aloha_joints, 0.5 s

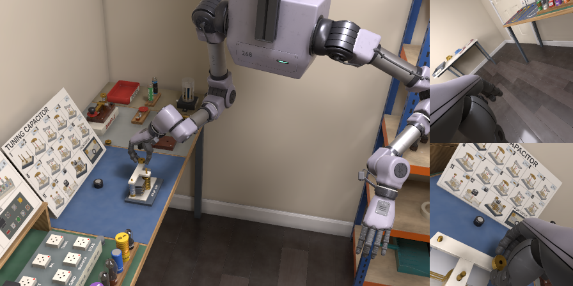R joints -19 -3 115 -40 -92 82, 284 -361 105, -1 0 -100, 7 -100 0, 25, tips 14 27 124, 22 67 124, 5 67 124, -12 42 56, -28 40 51. L joints -46 62 117 12 -31 51, 329 449 127, 0 0 -100, -100 0 0, 96, tips 15 12 123, 26 -105 124, 5 -106 125, -16 -106 122, -40 -102 103. Torso joints 555. Base. Camera 1492 469 1158, -76 -34 -56, -43 90 4
[-0.798, 1.080, 2.049, 0.217, -0.548, 0.890, 1.00, 0.015, 0.012, 0.123, 0.026, -0.105, 0.124, 0.005, -0.106, 0.125, -0.016, -0.106, 0.122, -0.040, -0.102, 0.103, -0.329, -0.058, 2.006, -0.695, -1.605, 1.429, 0.26, 0.014, 0.027, 0.124, 0.022, 0.067, 0.124, 0.005, 0.067, 0.124, -0.012, 0.042, 0.056, -0.028, 0.040, 0.051, 0.555, 0.000, 0.000, 0.000]

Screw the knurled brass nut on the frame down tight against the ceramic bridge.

[-0.794, 1.074, 2.050, 0.221, -0.552, 0.882, 1.00, 0.015, 0.012, 0.123, 0.026, -0.105, 0.124, 0.005, -0.106, 0.125, -0.016, -0.106, 0.122, -0.040, -0.102, 0.103, -0.653, 0.312, 2.211, -0.142, -1.007, 0.686, 0.30, 0.014, 0.024, 0.124, 0.022, 0.068, 0.124, 0.005, 0.069, 0.125, -0.012, 0.040, 0.065, -0.027, 0.038, 0.058, 0.555, 0.000, 0.000, 0.000]
